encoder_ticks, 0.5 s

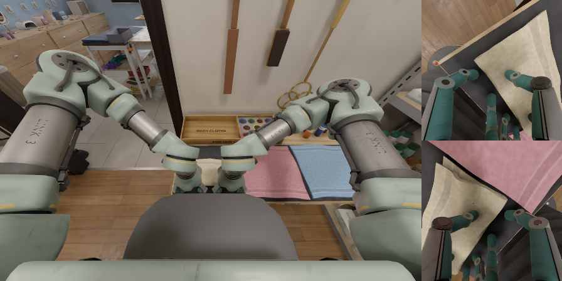R joints 94 19 -113 136 -137 91 93, 330 -66 20, 13 0 -99, -99 0 -13, 54, tips 0 -35 147, 30 17 147, -30 17 147. L joints 103 16 -124 137 -132 76 103, 331 73 20, 13 0 -99, 99 1 13, 54, tips 0 35 147, 30 -18 147, -30 -18 147. Torso joints 268. Base. Head 0 49. Camera 104 0 540, 66 0 -75, 0 -100 0
3118,2268,764,3597,489,3080,3105,54,0,-35,147,30,17,147,-30,17,147,3225,2227,642,3604,547,2914,3222,54,0,35,147,30,-18,147,-30,-18,147,268,0,0,2048,2048,2601

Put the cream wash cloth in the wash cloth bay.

3116,2267,759,3595,478,3080,3107,33,0,-24,144,17,10,142,-17,10,143,3222,2226,639,3603,538,2915,3225,35,0,24,143,18,-10,143,-18,-10,142,267,0,0,2048,2047,2601
